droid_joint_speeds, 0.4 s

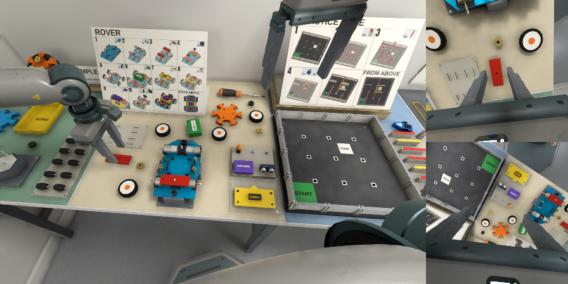R joints 125 59 -97 126 -62 98 -112, 433 -293 327, 0 0 -100, 0 100 0, 128. L joints 98 37 -113 112 -90 71 -41, 554 179 55, -1 -1 -100, -92 40 0, 49. Torso joints 655. Base. Camera 127 -21 587, 57 -16 -80, -27 -96 0

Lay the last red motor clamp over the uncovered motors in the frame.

[0.00, 0.00, 0.00, 0.00, 0.00, 0.00, 0.00, 0.00, -0.01, 0.01, 0.00, -0.03, 0.00, 0.00, -0.04, 0.62, 0.000, 0.000, 0.000, 0.000]
